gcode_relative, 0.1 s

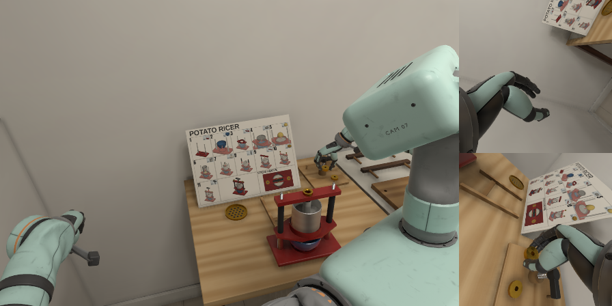R 556 -429 89, 0 -1 -100, 73 69 -1, 22, tips 12 21 104, 18 56 106, 3 55 105. L 521 441 272, 40 18 -90, -84 47 -28, 34, tips 12 -16 104, 18 -63 105, 4 -63 105. Base. Camera -83 376 745, 75 -44 -50, -54 -84 -7

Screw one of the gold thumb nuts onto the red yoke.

T1 G91 G1 X-5.2 Y12.7 Z18.9 A0.1 B-0.1 C6.4 S7.1
